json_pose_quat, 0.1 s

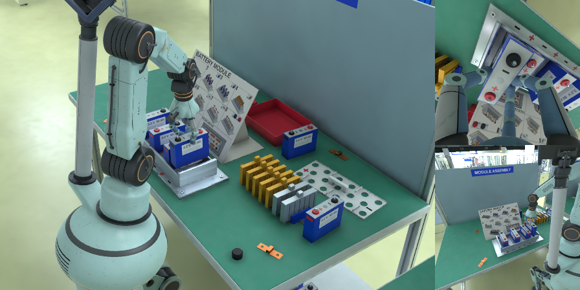R 237 142 168, 4 1 -100, 0 100 1, 26, tips 0 -37 146, 8 11 141, -8 11 142. Base. Camera -502 -1191 1153, 45 70 -56, 84 -54 0
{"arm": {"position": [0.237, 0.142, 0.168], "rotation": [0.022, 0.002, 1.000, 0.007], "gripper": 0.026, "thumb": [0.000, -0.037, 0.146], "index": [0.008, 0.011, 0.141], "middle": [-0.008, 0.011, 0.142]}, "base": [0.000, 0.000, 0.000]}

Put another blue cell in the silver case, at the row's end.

{"arm": {"position": [0.235, 0.139, 0.161], "rotation": [0.049, 0.001, 0.999, 0.008], "gripper": 0.011, "thumb": [0.000, 0.002, 0.127], "index": [0.008, -0.014, 0.132], "middle": [-0.007, -0.015, 0.132]}}
